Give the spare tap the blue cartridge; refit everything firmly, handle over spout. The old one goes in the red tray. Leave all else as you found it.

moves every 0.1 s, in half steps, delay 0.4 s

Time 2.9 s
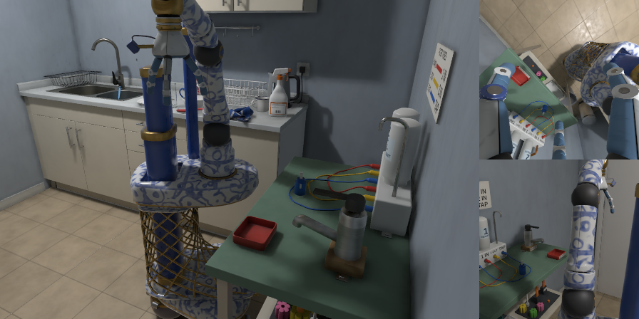C522 R458542458499600500502500600142t500418647i571541647m429541647e475521526

hold
B500498500
B498495500
B496489500
B494483500
B493478500
B491473500
B490468500
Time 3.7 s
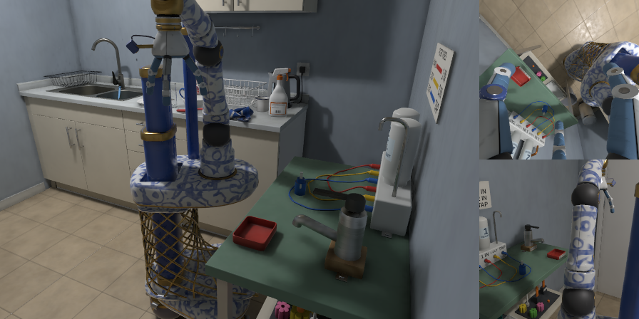C522 R457542456499600500502500600142t500418647i571541647m429541647e475521524

B488464501
B487461501
B486459500
B486457500
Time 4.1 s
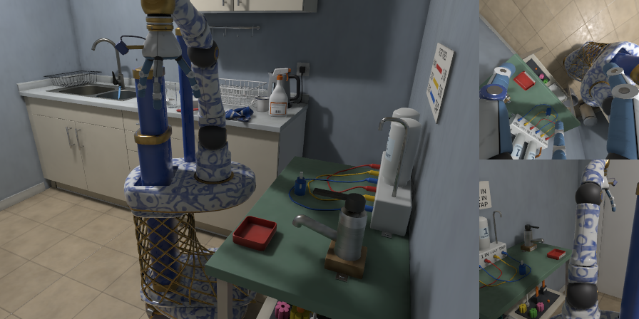C522 R453542445499600500502500600142t500418647i571541647m429541647e471521513

B486456500
B485455500
B485456500
B486457501
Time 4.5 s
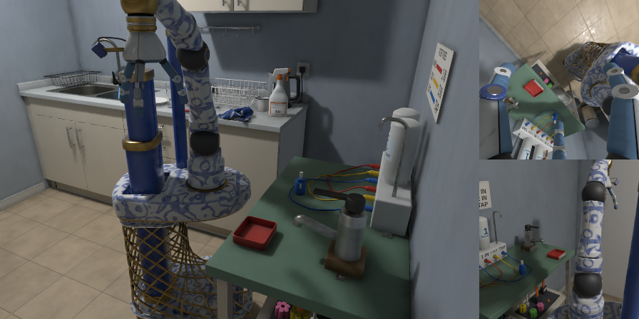C522 R447542428499600500501500600142t500418647i571541647m429541647e465521496

B487458501
B487460500
B488464500
B489468500
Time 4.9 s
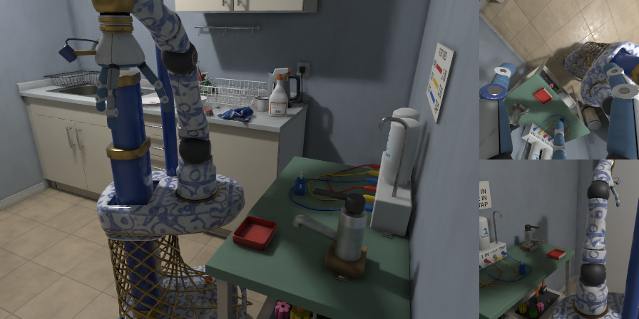C522 R441542409499600500501500600142t500418647i571541647m429541647e458521477

B491472500
B492476500
B494482500
B496487500
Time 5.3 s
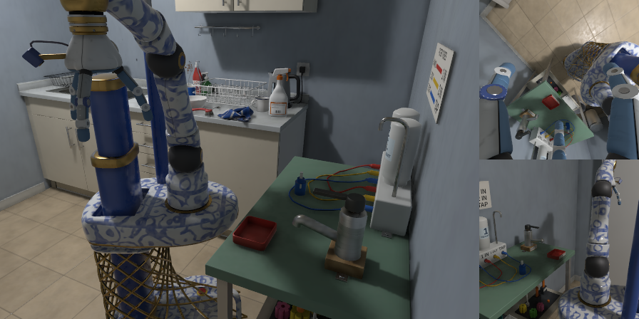C522 R436542393499600500501500600142t500418647i571541647m429541647e453521461

B498493500
hold
hold
hold
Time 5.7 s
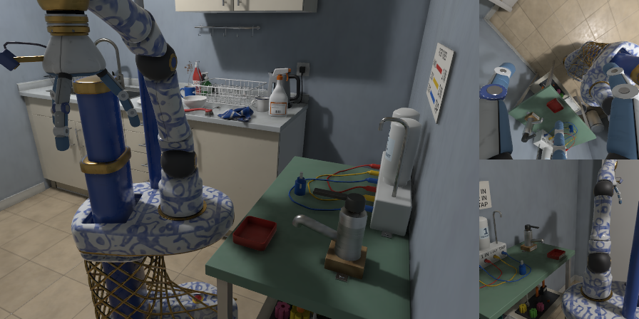C522 R433542385499600500501500600142t500418647i571541647m429541647e450521453

hold
hold
hold
R500502500e502486509
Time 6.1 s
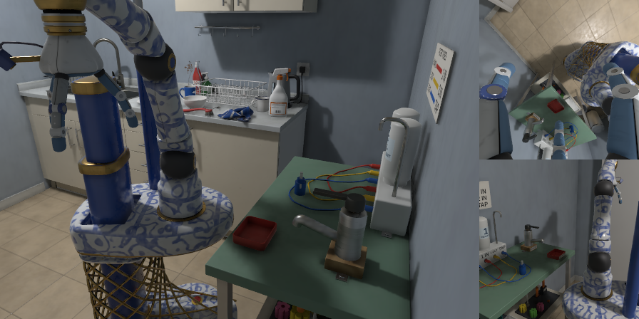C522 R433542384499600500501500600142t500418647i571541647m429541647e450521452

Re503472518
Re503464520
Re502460521
Re504456522
Re504452522
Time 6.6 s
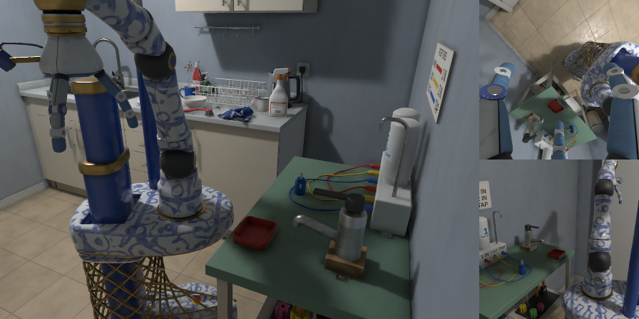C522 R433542384499600500501500600142t500418647i571541647m429541647e451518454

Re503452520
Re501456517
Re500460515
R502498501e501466511
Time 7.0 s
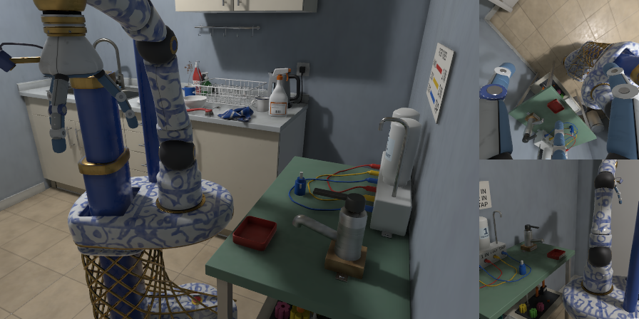C522 R433542384499600500501500600142t500418647i571541647m429541647e451509458

Re500472508
R500498500e500480506
Re501488502
hold
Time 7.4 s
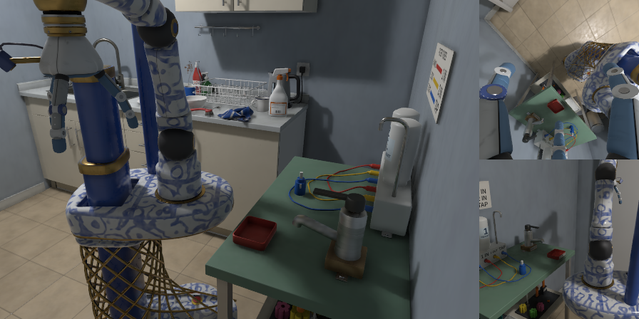C522 R433542384499600500501500600142t500418647i571541647m429541647e451500461

hold
R500498500
hold
hold
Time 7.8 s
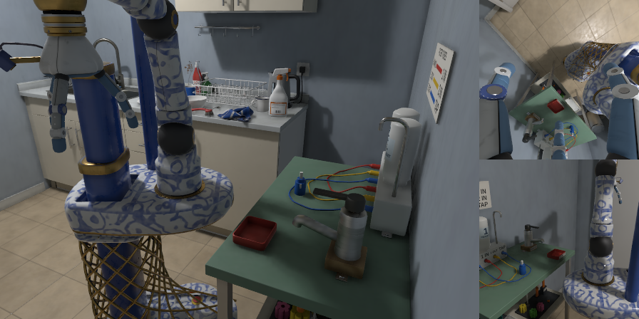C522 R433542384499600500501500600142t500418647i571541647m429541647e452497462

R506500500500488500500t500505500i495497500m505497500
R514502502501474498500t500511500i491495500m509495500
R518502503501468498500t500511500i490494500m510494500
R516502502500470500500t500509499i491495499m509495499
R516502502500470500500t500507500i491495500m509495500
R518504503500468500500t500505500i490495500m510494500
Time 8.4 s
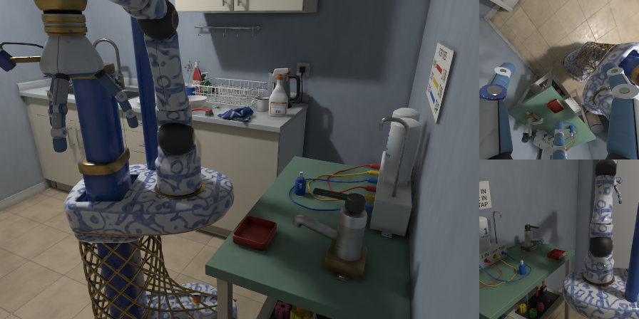C522 R434542384499600500495500600141t500421647i568539647m432539647e452497462

R520504502500468500500t500506500i490494500m510494500
R524504503500466500500t500507500i490494500m510494500
R528504504500464500500t500508500i490494500m510494500
R532506505500462500500t500508500i490494500m510494500
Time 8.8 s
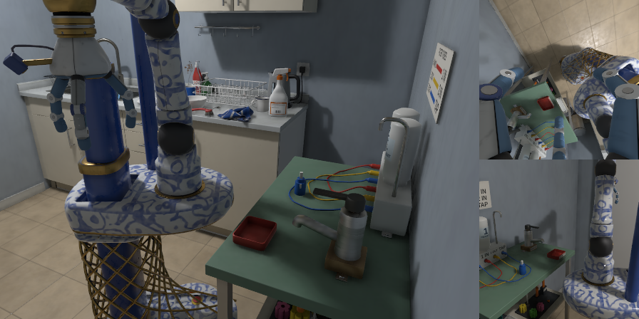C522 R437543385500600500472500596114t500434647i555532647m445532647e452497464

R534506504501462498500t500508500i490494500m510494500
R534506504501462498500t500508500i491495500m509495500
R534506504500462500500t500509500i496497500m505498500
R536506506498462499500t500510500i497498500m503498500
